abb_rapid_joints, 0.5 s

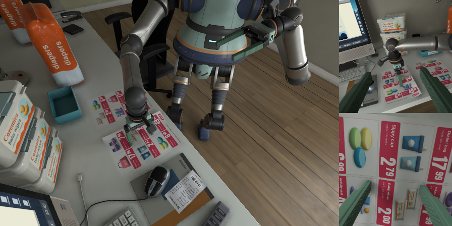R joints 65 21 -57 52 -122 93 -20, 575 -224 14, -1 1 -100, 69 -73 -1, 80. L joints 40 30 -20 141 -119 75 11, 394 28 332, 52 -80 -29, -85 -53 -7, 80. Torso joints 275. Camera 944 -69 645, -63 -8 -77, -18 98 4
T_ROB_R: MoveAbsJ [64.5,21.2,-57.0,52.3,-122.1,92.5,-20.1], vmax, fine, tool0;
T_ROB_R: g_MoveTo 80.0;
T_ROB_L: MoveAbsJ [40.4,29.9,-20.0,141.3,-119.1,74.6,10.9], vmax, fine, tool0;
T_ROB_L: g_MoveTo 80.0;
Set_torso [274.8];

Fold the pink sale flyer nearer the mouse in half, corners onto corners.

T_ROB_R: MoveAbsJ [64.5,21.1,-57.0,52.1,-122.2,92.3,-20.1], vmax, fine, tool0;
T_ROB_L: MoveAbsJ [40.4,29.9,-20.1,141.2,-119.1,74.6,10.8], vmax, fine, tool0;
